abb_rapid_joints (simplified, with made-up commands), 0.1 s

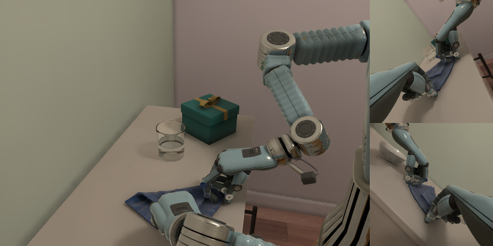R joints 102 -3 -96 102 -151 89 -64, 389 276 19, 11 5 -99, 92 38 12, 0, tips 17 71 128, 17 102 128, 6 67 82, -9 63 71, -21 61 63. L joints 1 47 36 93 96 -86 -62, 423 412 18, 8 -9 -99, -67 73 -12, 0, tips 18 -78 127, 17 -101 128, 7 -68 82, -9 -63 71, -20 -60 63. Torso joints 302. Camera 204 830 513, 40 -79 -46, -89 -45 0
T_ROB_R: MoveAbsJ [102.4,-3.4,-96.0,101.5,-150.8,89.0,-64.1], v10, fine, tool0;
T_ROB_R: g_MoveTo 0.0;
T_ROB_R: Set_thumb [17.0,71.2,127.7];
T_ROB_R: Set_index [17.2,101.5,127.7];
T_ROB_R: Set_middle [6.3,67.4,82.2];
T_ROB_R: Set_ring [-9.4,62.9,71.3];
T_ROB_R: Set_little [-20.7,60.8,62.7];
T_ROB_L: MoveAbsJ [0.8,47.5,35.7,93.3,96.3,-85.9,-61.9], v10, fine, tool0;
T_ROB_L: g_MoveTo 0.0;
T_ROB_L: Set_thumb [18.4,-78.2,126.7];
T_ROB_L: Set_index [17.4,-101.0,127.6];
T_ROB_L: Set_middle [6.7,-68.1,82.1];
T_ROB_L: Set_ring [-9.1,-62.9,71.3];
T_ROB_L: Set_little [-20.3,-60.5,62.6];
Set_torso [302.2];

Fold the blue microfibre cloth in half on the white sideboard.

T_ROB_R: MoveAbsJ [102.2,-3.8,-96.4,100.9,-151.1,88.7,-64.0], v30, fine, tool0;
T_ROB_R: g_MoveTo 0.3;
T_ROB_R: Set_thumb [15.6,69.8,127.9];
T_ROB_R: Set_index [17.2,96.5,127.7];
T_ROB_R: Set_middle [6.5,68.6,81.6];
T_ROB_R: Set_ring [-9.5,62.9,71.4];
T_ROB_R: Set_little [-19.8,60.9,62.7];
T_ROB_L: MoveAbsJ [0.9,47.3,35.6,92.9,96.2,-85.8,-62.3], v30, fine, tool0;
T_ROB_L: Set_thumb [16.4,-77.2,126.7];
T_ROB_L: Set_index [17.4,-96.0,127.6];
T_ROB_L: Set_middle [7.6,-69.1,81.6];
T_ROB_L: Set_ring [-9.3,-63.1,72.3];
T_ROB_L: Set_little [-19.4,-60.6,62.6];
